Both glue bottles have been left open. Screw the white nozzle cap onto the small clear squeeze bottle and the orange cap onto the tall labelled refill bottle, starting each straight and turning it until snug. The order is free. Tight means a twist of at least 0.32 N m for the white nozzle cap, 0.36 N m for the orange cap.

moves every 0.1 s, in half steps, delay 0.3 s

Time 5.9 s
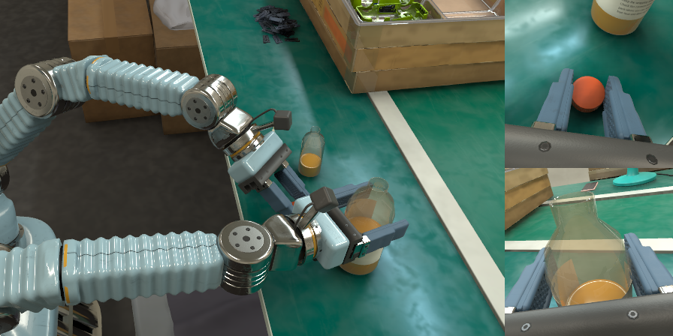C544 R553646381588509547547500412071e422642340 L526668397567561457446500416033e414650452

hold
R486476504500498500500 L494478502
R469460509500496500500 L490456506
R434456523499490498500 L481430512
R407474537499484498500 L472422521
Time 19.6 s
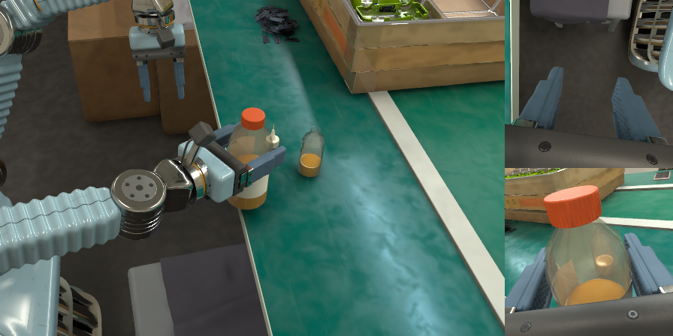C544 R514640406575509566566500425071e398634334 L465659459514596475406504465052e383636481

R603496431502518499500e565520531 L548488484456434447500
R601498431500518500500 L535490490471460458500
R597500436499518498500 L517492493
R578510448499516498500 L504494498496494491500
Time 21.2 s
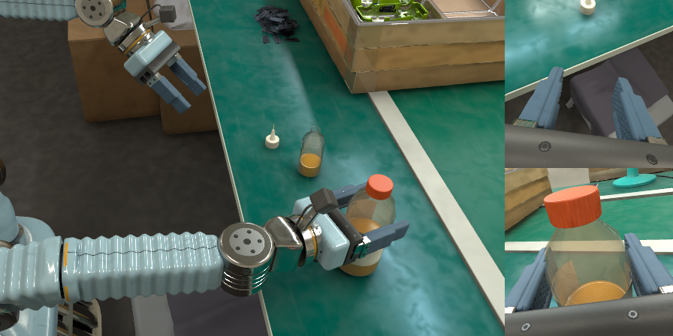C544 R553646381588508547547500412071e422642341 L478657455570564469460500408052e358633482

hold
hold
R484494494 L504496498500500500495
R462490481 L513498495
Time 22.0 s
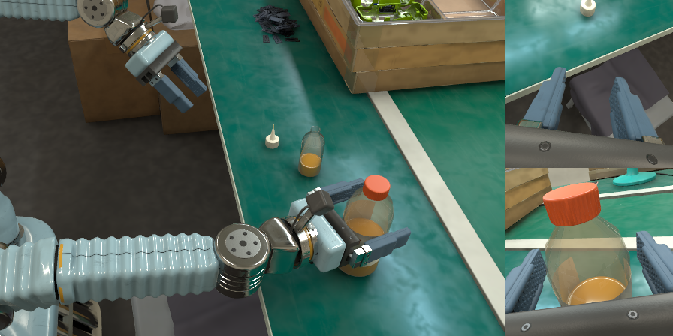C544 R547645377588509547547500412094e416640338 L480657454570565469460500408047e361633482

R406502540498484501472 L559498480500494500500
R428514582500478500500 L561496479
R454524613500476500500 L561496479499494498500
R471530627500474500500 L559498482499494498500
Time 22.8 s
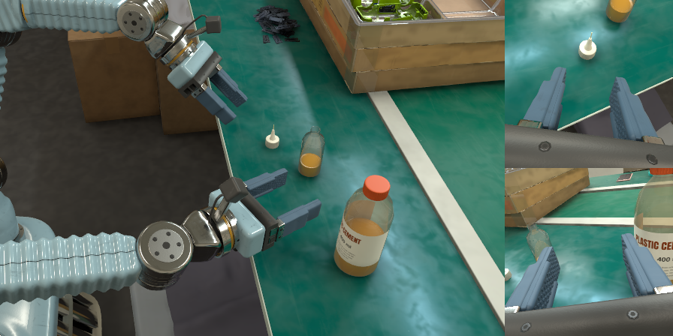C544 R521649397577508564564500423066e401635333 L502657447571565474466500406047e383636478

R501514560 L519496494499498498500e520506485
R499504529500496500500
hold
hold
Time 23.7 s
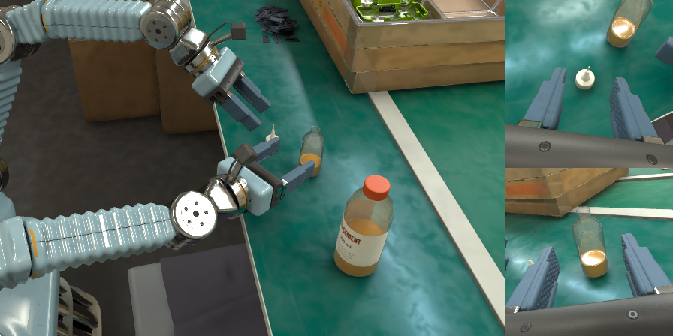C544 R522654416570509571571500430066e410636339 L509657444572565476468500405047e390637473

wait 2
R515504515 L508510499
R532510534 L517524495
R551518554 L529540492
R558516560 L533542491
R554512556 L528540490e528510484
R541506541 L521528493e518506481
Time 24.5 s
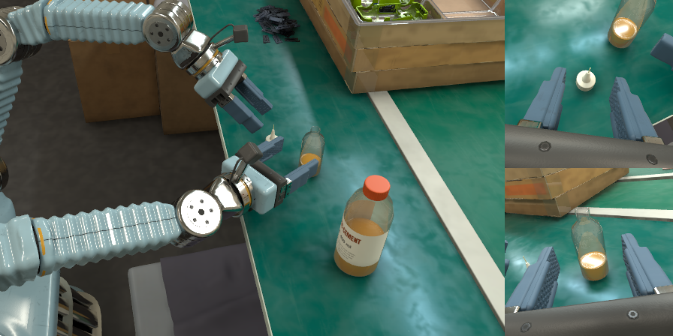C544 R526656420570509571571500430066e416638343 L511660443572565476468500405047e392638473

R523498525 L510516494e510502483
R512498512 L506506498e507500491
Le504500494
hold
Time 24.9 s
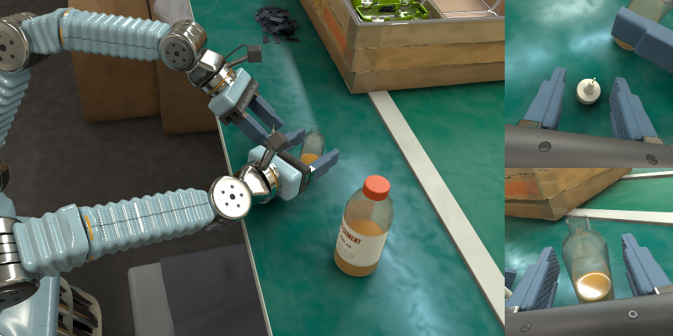C544 R536659430570509571571500430066e425643350 L517668442572565476468500405047e396639470

hold
R498496501500500500464 L498498501500500500472
hold
hold
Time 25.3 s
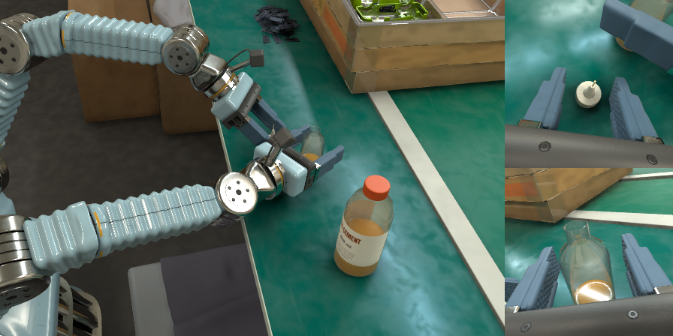C544 R537659431570509571571500430066e426643351 L517668442572565476468500405047e396639469

hold
hold
hold
L499496498500500500494
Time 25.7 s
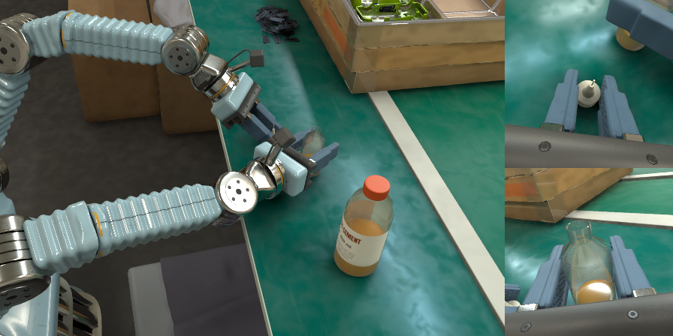C544 R537659431570509571571500430043e426643351 L517669442572565476468500405024e396639469

R496494500 L497492499
R484476498500498500500 L494472500
R464458498 L486446504
R428462500500494500500 L467426505500502500500
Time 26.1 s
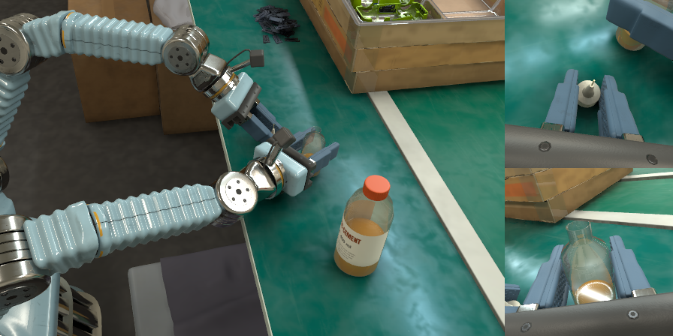C544 R537659431570509571571500430043e426643351 L517668442572565476468500405024e396639469

R395480503500490500500 L447422507500504500500
R376492504500486500500 L418446506500510500500
R370496505500486500500 L398476504500514500500
R370500507500486500500 L387500504500516500500
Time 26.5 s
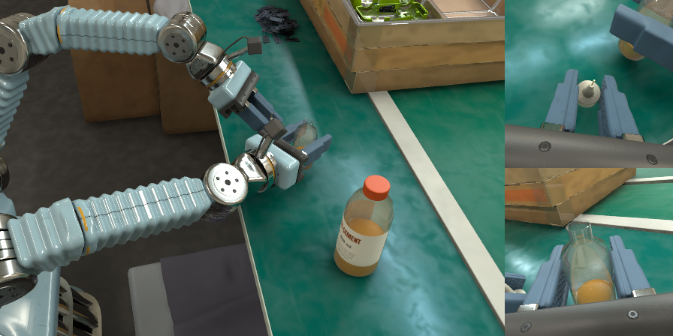C544 R525653431568509573573501432043e417639346 L512657443572565475467500406024e393637469

R372504506498486501500 L382506504500514500500
R377522506498486501500 L380508505501516502500
R386542507500486500500 L382508502501516502500
R405572505500488500500 L386516492501516502500
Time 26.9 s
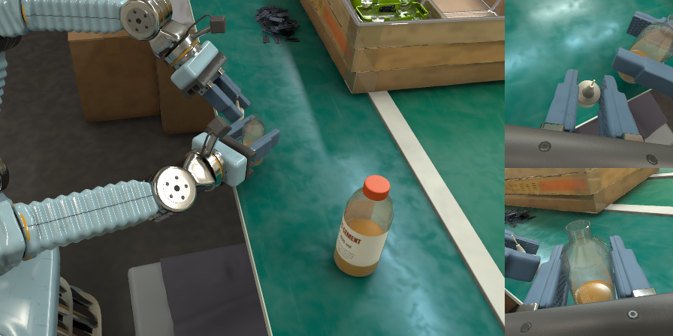C544 R501653431561508579579501438043e402634338 L492655443570564469459500409024e374633477

R423592502500490500500 L395524477501514502500
R436604503500490500500 L420540453501510502500
R442606502500492500500 L448552433
R452590500498494501500 L473550431
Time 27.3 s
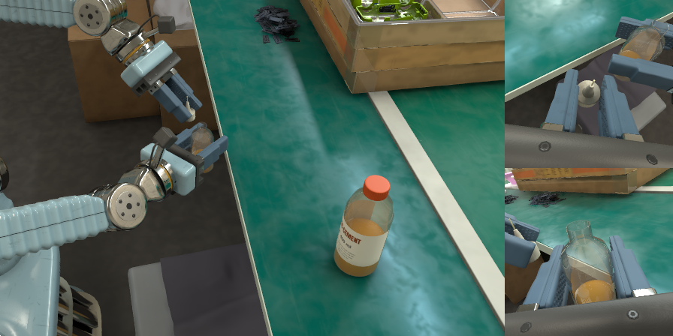C544 R484663432556508583583500444043e394633333 L473657443567564463451501413024e355633483

R463568500497496499500 L487538443500502500500
R478536500 L492522466
R492514501500498500500
hold
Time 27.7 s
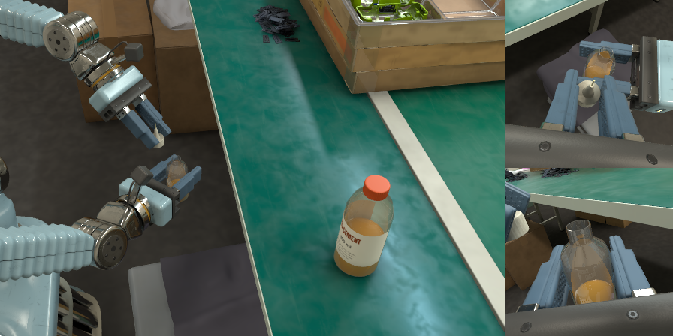C544 R473683432552509585586500448043e396633334 L463667430565565461448500415024e351633484

hold
hold
L517496489
R497496499 L532496478
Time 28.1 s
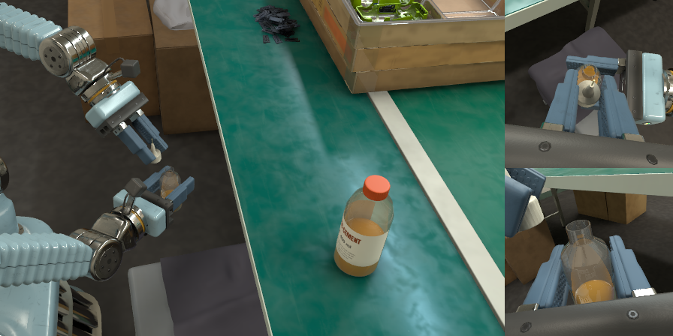C544 R472685432551509586586500449043e397633335 L463669429565565460448500415024e351633483

L537500476
L527502482
L517502489
L508502492
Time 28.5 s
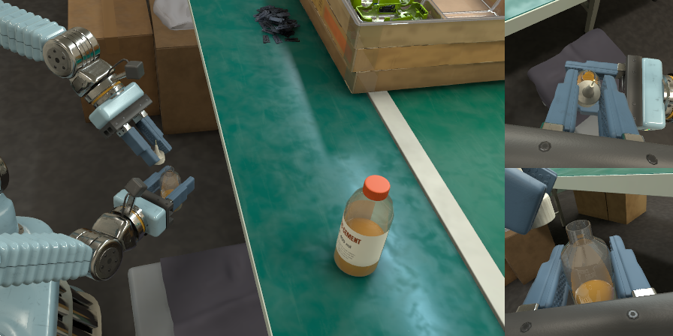C544 R472685432551509586586500449043e397633335 L467669426565565460447500415024e357632481

L503502497
L500504500
L498506501
L498508501
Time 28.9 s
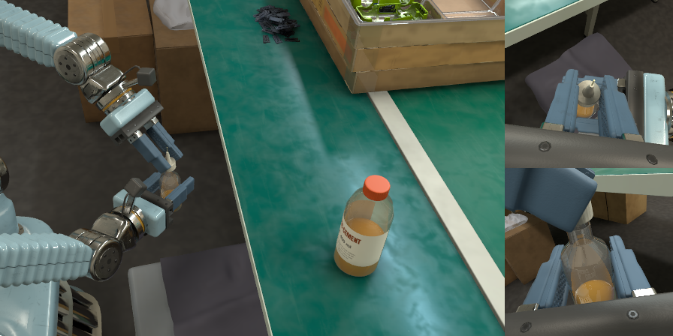C544 R472685432551509586586500449043e397633335 L470670424565565460448500415024e359632480

L497508499
L498510501
hold
L498508501501500502500
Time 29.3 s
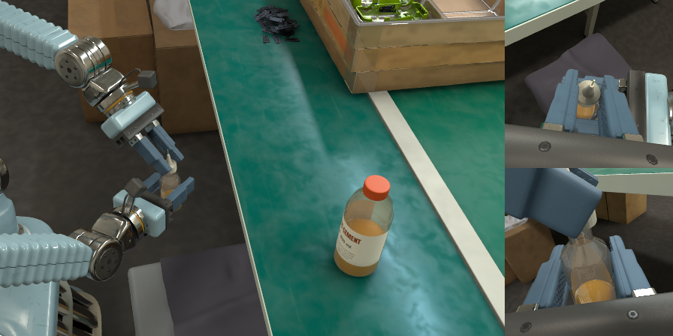C544 R472685432551509586586500449043e397633335 L470671424565564460448500415024e359632481

hold
hold
L497498499
L497490499
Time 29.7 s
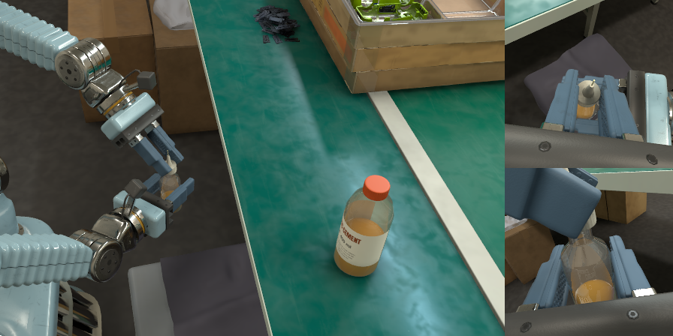C544 R472686432551509586586500449043e397633335 L470671424566564460448500415024e359632481

L497490499
hold
hold
L499500498
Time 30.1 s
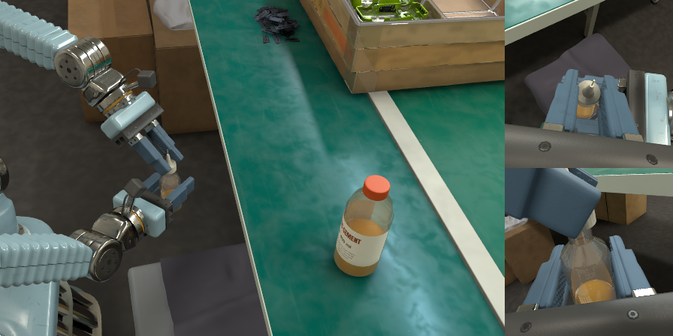C544 R472685432551508586586500449043e397633335 L470670424565565460448500415024e359632481

L499502498
L497506499
L498506501
L498508501
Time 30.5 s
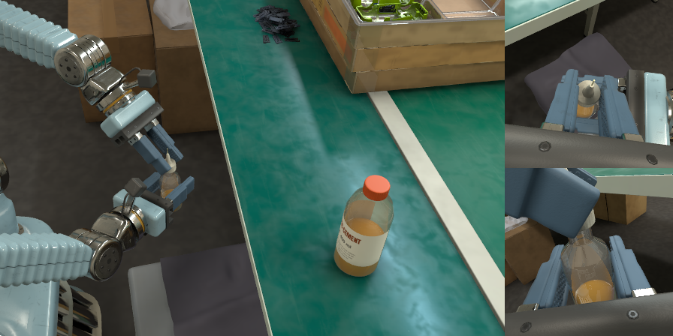C544 R472685432551509586586500449043e397633335 L470671424565565460448500415024e360632480

hold
hold
hold
L498498501500500500516
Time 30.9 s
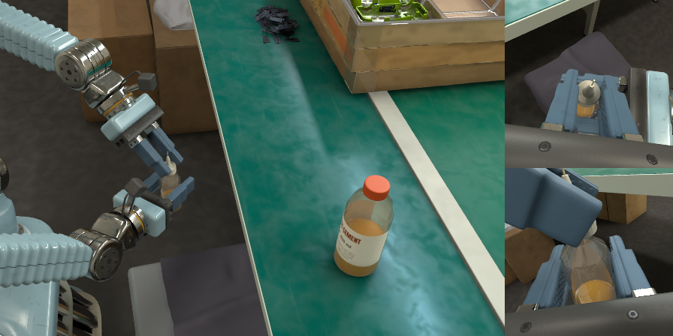C544 R472685432551509586586500449043e397633335 L470672424565565460448500415024e359632481

hold
hold
hold
L499496498501500502500
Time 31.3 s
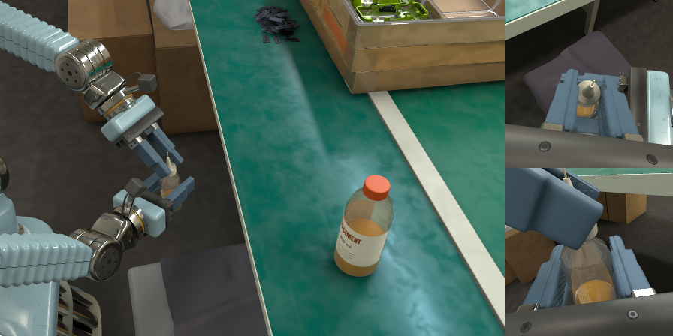C544 R472685432551509586586500449043e397633335 L470673424565565460448500415040e360632481

L499498498508502510500
L497502499516504523500
L496504502526506537500
L495506504533508547500
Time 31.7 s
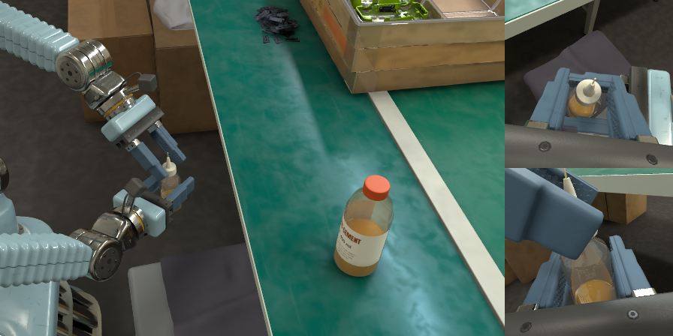C544 R472685432551509586586500449043e397633335 L470673424563567461447500415040e361632480

L495504504536508550500
L493504503537510552500
L493502503538510554500
L493502503537508552500
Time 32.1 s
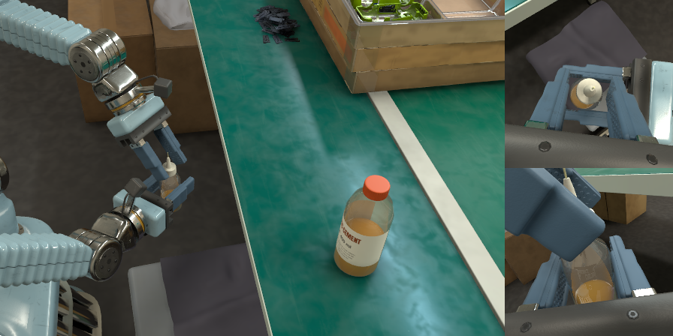C544 R472685432551509586586500449043e397633335 L470674424544585471444501417040e374632474

L494500502531506543500
L494500502525506533473
L494498502515504520500
hold
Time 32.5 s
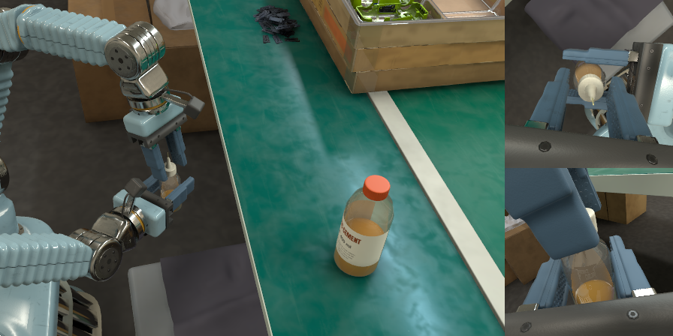C544 R472685432551509586586500449043e397633335 L469674425512599492439501421040e394636462

hold
hold
L499498503
hold
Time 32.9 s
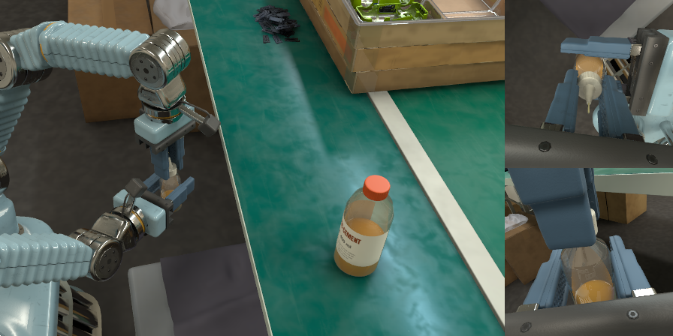C544 R472685432551509586586501449043e397633335 L468674425500600500437500422024e399639457

hold
L499498503500544500500
L499498503500586500500
L499498503500614500500
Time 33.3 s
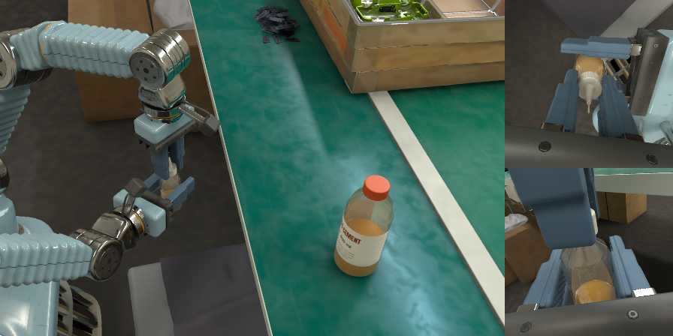C544 R472685432551509586586501449043e397633335 L468674425500600500437500422024e399639457

L498498501502618499500
L499498503502620499500
L499498503502620499500
L499498503502618499500
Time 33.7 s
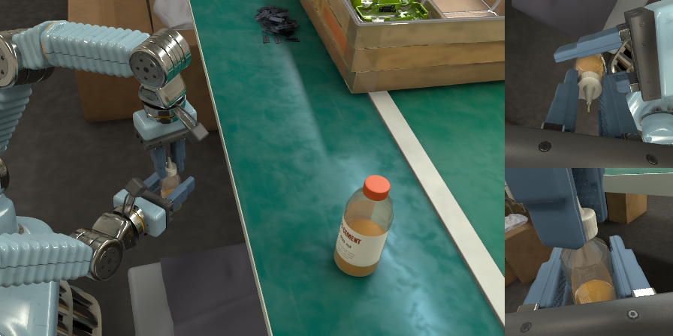C544 R472685432551509586586501449043e397633335 L468674425500600499406500466024e400639459

L498498501502618499500
L498498501502618499500
L499498503502618499500e515510515
L499498503502620499500
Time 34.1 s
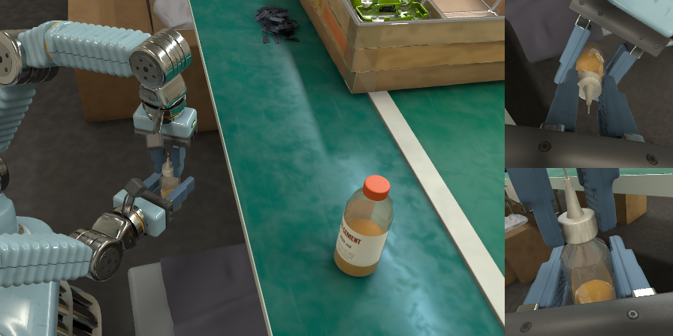C544 R472685432551508586586500449043e397633335 L468675425500600500414500551024e401640461

L497500503500618500500
L497498503502618499500
L497498503502618499500
L499498503502620499500
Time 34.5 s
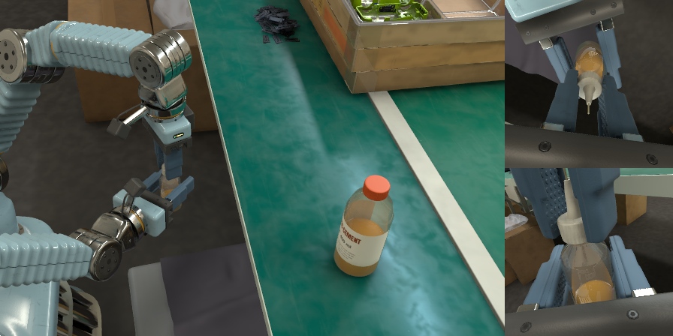C544 R472685432551508586586500449043e397633335 L468675425500600500465500594024e403642464

L499498503502618499500
L497498503501618497500
L497498503501618497500
L498498505501618497500e514512513
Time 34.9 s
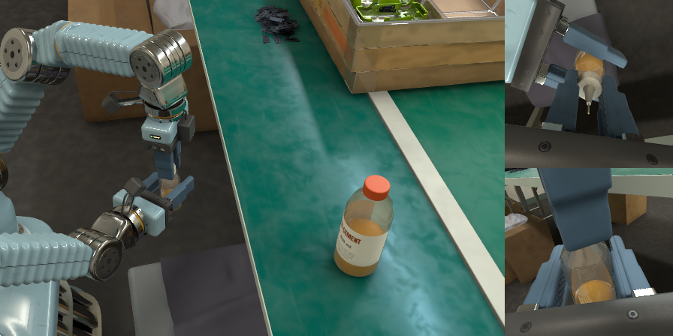C544 R472685432551509586586499449043e397633335 L468675425499600499551501586024e405644466

L500498504502618499500
L500498504501618497500
L500498504501618497500
L500498504501616497500
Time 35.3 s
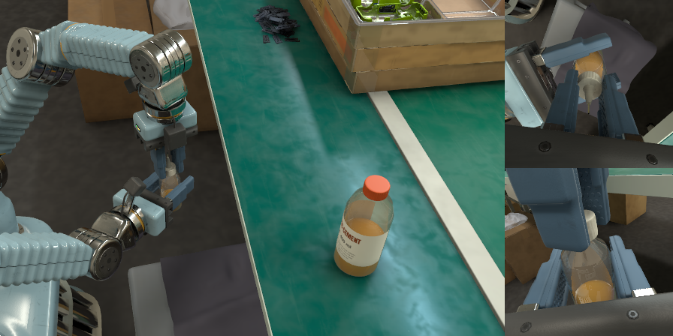C544 R472685432551509586586499449043e397633335 L468675425499600499594501535024e408646468

L500498504501618497500
L500498504501618497500
L500498504501620497500
L499498503501618497500e506506504
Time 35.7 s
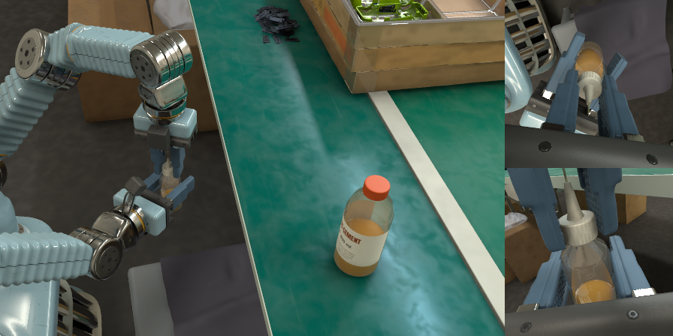C544 R472685432551509586586499449043e397633335 L468675425499600500587501451024e410648470

L500498504499618498500e499500503
L499496503499620498500
L501496502501612497511
L501498502501576497500
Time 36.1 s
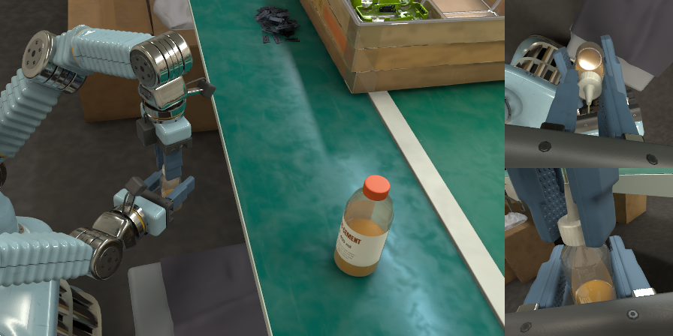C544 R472685432551509586586500449043e397633335 L468675425499600500527500404024e411649471

hold
hold
L497496499500494500500
L497496499500458500500
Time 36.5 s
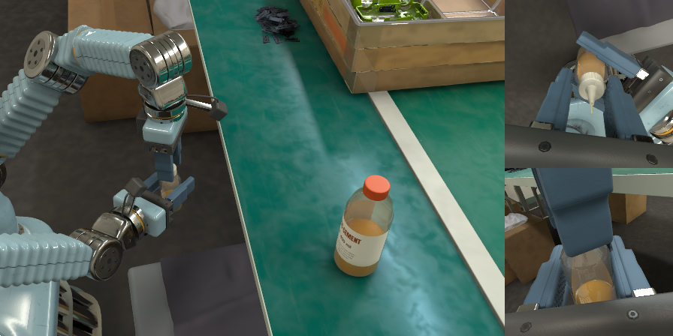C544 R472685432551509586586500449043e397633335 L468675425500600500474500403035e412650471

L497496499500418500500
L498498501500390500500
L498498501500386500500
L498498501500384500500
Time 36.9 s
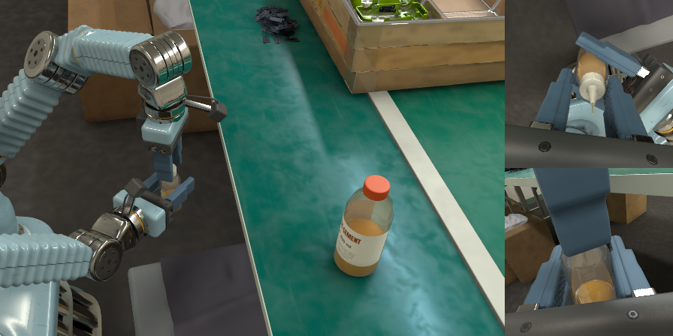C544 R472685432551509586586500449043e397633335 L468675425500600500499500400035e411649471

L497496499500386500500
L497496499500384500500
L500496500500384500500
L498498501500384500500
